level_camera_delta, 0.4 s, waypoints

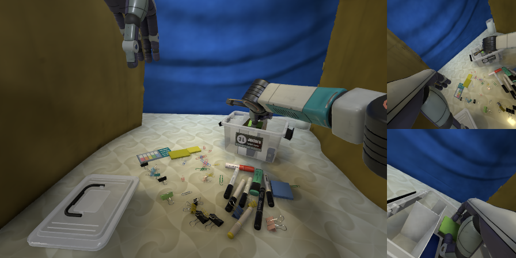R 241 268 656, 11 95 29, 48 -30 82, 12, tips 17 24 105, 17 69 104, 7 32 70, -8 29 64, -17 31 57. L -87 12 348, 0 100 0, -8 0 -100, 93, tips 15 10 122, 21 -103 119, 4 -105 123, -13 -106 119, -28 -102 98. Camera 375, 0 40 92, 100 0 0

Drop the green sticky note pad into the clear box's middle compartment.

R500504500500498499502t500498500i500501500m500499501r499500498l501500500 L500500500
